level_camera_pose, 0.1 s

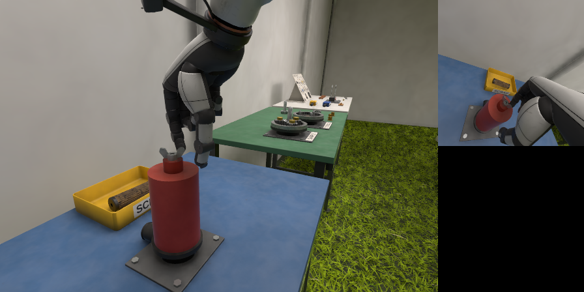R -52 136 402, 0 100 1, -54 -1 84, 37, tips 21 26 176, 21 107 178, 9 62 105, -14 57 94, -30 55 85. Camera 383, 0 31 95, 100 0 0
R487534350500600501446499584037t500500500i500500500m500500500r500500500l500500500

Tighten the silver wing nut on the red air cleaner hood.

R488534350500600501446499584034i500494499l500501500
